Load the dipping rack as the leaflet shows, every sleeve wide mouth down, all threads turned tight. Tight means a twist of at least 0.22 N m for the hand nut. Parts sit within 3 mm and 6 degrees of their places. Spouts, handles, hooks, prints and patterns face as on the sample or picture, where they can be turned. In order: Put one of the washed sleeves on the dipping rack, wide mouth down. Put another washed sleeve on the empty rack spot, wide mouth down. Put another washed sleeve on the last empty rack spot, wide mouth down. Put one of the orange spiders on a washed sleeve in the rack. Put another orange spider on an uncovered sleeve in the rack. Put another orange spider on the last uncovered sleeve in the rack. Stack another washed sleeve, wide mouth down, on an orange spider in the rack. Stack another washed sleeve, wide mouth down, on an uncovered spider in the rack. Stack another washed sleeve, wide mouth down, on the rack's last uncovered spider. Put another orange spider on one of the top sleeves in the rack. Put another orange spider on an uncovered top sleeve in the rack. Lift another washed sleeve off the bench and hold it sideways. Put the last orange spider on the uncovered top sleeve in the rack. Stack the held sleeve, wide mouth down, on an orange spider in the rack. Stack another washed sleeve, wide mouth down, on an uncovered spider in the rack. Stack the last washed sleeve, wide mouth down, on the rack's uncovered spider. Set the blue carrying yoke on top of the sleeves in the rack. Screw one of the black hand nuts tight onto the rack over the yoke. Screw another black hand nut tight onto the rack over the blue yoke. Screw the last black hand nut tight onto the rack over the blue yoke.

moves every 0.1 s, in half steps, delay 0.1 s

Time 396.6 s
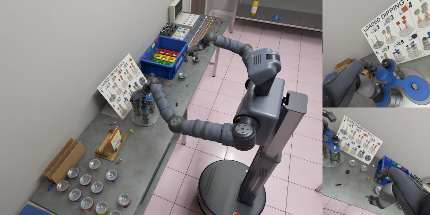C547 R543748581495600492414500551042t515518625i524575626m506575625r490540566l478539560e636736591 L456779517500600501600500491031t523471623i524424626m507424626r490460566l479460559e513742440

L517504477t497514501
R499498496 L509504471t495510500
L498502471t494506500
L491500474t493502500
Lt492497500
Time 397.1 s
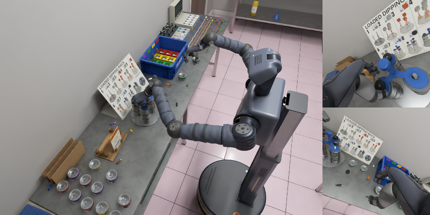C547 R543748580495600492414500551042t515518625i524575626m506575625r490540566l478539560e636736591 L459780511500600501600500491053t523493625i524424626m507424626r490460566l479460559e511744433

Lt491492500
R500500500 Lt490489499
Lt492487499
Lt495487499
L493500498t499487499
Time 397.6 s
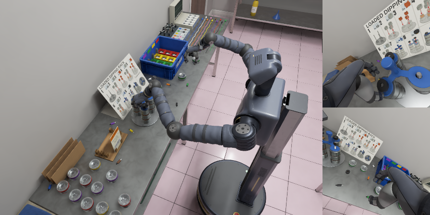C547 R543748580495600492414500551042t515518625i524575626m506575625r490540566l478539560e636736591 L458780510500600500600500491049t510488624i524424626m507424626r490460566l479460559e511744432

L489500498t502489499
L489500500t505491500
L489500500t506491500
L489500504t507493500
L490500508t508496500
